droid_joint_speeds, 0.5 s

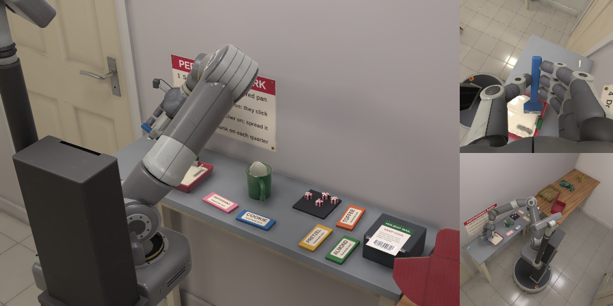R joints 40 41 72 108 -14 59 -12, 494 287 145, -19 62 -76, 95 32 2, 12, tips 0 -20 175, 30 16 177, 0 15 178, -30 14 178. Torso joints 670. Camera -762 -854 1049, 71 49 -51, 55 -84 -5

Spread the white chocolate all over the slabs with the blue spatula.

[0.47, 0.05, 0.16, 0.32, 0.42, -0.50, 0.13, 1.00, 0.000, 0.000, 0.000, 0.000, 0.000, 0.000, 0.000, 0.000, 0.000, 0.000, 0.000, 0.000, 0.000]
